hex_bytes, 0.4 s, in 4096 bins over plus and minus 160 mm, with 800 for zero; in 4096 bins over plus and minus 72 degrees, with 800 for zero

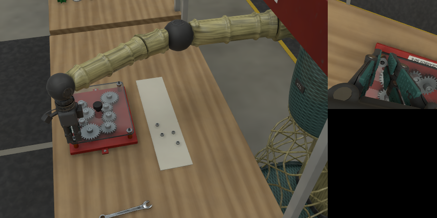R -319 1010 878, 1 100 0, -24 0 97, 17. Base. Camera 1090, 0 71 71, 100 0 0

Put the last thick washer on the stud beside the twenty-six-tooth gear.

7FB7FF86C800800800E3C800800800
